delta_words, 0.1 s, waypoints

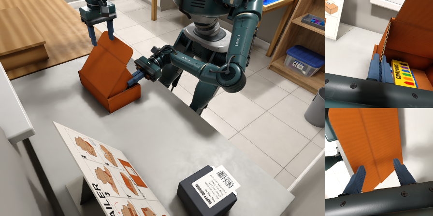R -200 421 751, 1 100 0, -75 0 -66, 60. L -102 553 671, -72 21 -66, -68 -2 73, 2. Base. Camera 653, 3 72 70, 100 -5 0

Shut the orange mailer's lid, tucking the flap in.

R right 2 down 3 away 2 tipnear 1 cw 1 L left 1 up 1 tipaway 0 close 2 B500500500
